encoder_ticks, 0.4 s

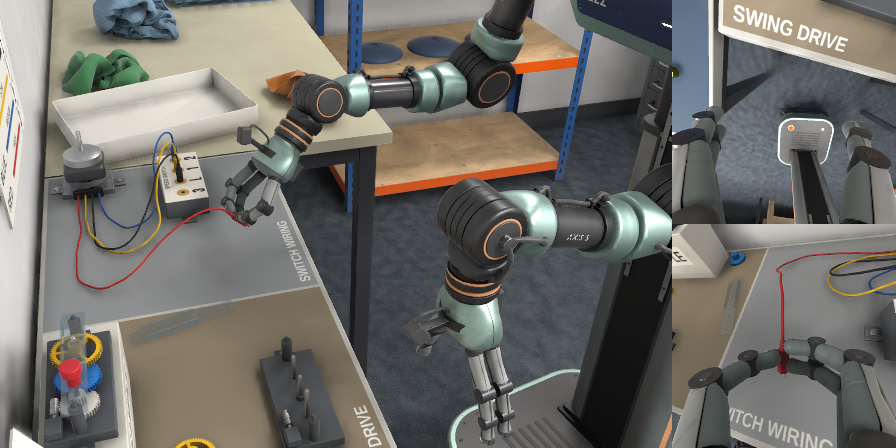R joints 4 12 94 23 -52 88, 610 -272 62, 72 16 -68, 6 -98 -16, 4, tips 0 -12 130, 12 8 131, -12 9 131. L joints 18 -8 92 -8 -110 90, 506 189 67, 0 0 -100, 0 -100 0, 126, tips 0 75 145, 12 -74 147, -12 -74 147. Torso joints 767. Base. Camera 932 680 724, -39 -73 -56, -89 46 1
2098,2190,3115,2313,1458,3053,4,0,-12,130,12,8,131,-12,9,131,2253,1955,3092,1955,799,3069,126,0,75,145,12,-74,147,-12,-74,147,767,0,0,2048

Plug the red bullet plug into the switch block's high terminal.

2042,2278,3014,2542,1872,2832,0,0,3,120,12,-3,124,-12,-4,124,2254,1956,3091,1955,799,3069,126,0,75,145,12,-74,147,-12,-74,147,767,0,0,2048
